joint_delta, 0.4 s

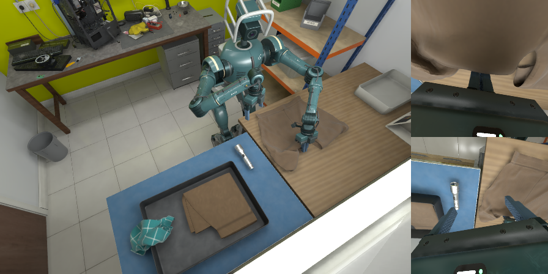R joints 96 40 -62 111 100 -113 52, 408 -156 239, 15 6 -99, -36 93 0, 110. L joints 90 14 -100 61 79 -66 47, 649 71 20, 37 -4 -93, 8 100 -1, 4. Torso joints 285. Base. Camera 905 -645 1021, -50 21 -84, 44 90 -4

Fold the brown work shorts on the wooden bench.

L511501490491481535503503
